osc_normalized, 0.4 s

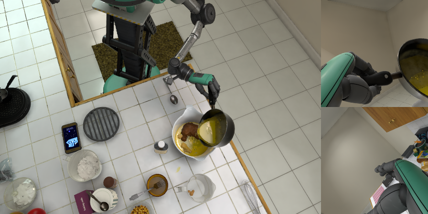R 365 96 670, 4 100 -6, 100 -4 3, 96, tips 15 -12 123, 21 106 124, 4 106 125, -13 107 122, -28 104 102. L 306 583 213, 38 74 -56, 21 -66 -73, 0, tips 16 -43 123, 21 -54 124, 5 -46 121, -12 -49 122, -28 -49 108. Camera 752 505 1063, -35 -13 -93, -38 92 2

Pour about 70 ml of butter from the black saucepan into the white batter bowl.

[0.000, 0.000, 0.000, 0.000, 0.000, 0.000, -1.00, 0.000, 0.000, 0.000, 0.000, 0.000, 0.000, 0.000, 0.000, 0.000, 0.000, 0.000, 0.000, 0.000, 0.000, 0.000, 0.000, 0.000, 0.000, 0.000, 0.000, 0.000, 1.00, 0.000, 0.000, 0.000, 0.000, 0.000, 0.000, 0.000, 0.000, 0.000, 0.000, 0.000, 0.000, 0.000, 0.000, 0.000]
